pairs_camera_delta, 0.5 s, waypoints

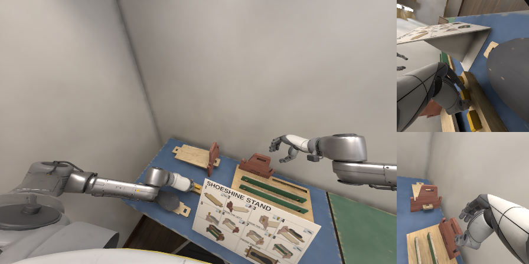R 360 104 604, -15 67 73, -28 -74 61, 42, tips 14 22 134, 24 79 136, 6 80 135, -11 80 131. L -59 297 755, 21 25 94, -92 -29 28, 14, tips 15 -29 134, 17 -72 135, 7 -47 74, -11 -43 66. Base. Camera 805, 0 -70 -71

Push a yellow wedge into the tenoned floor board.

R: position x=-1 y=+0 z=+0 grip=+1 thumb thumb_x=+0 thumb_y=+0 thumb_z=+0 index index_x=+0 index_y=+0 index_z=+0 middle middle_x=+0 middle_y=-1 middle_z=+0 | L: position x=-2 y=-14 z=-14 grip=-14 thumb thumb_x=+0 thumb_y=-11 thumb_z=-2 index index_x=+1 index_y=+11 index_z=-3 middle middle_x=+0 middle_y=-1 middle_z=-6 ring ring_x=+0 ring_y=-1 ring_z=-5 | base forward=+0 left=+0 turn_left=+0.0
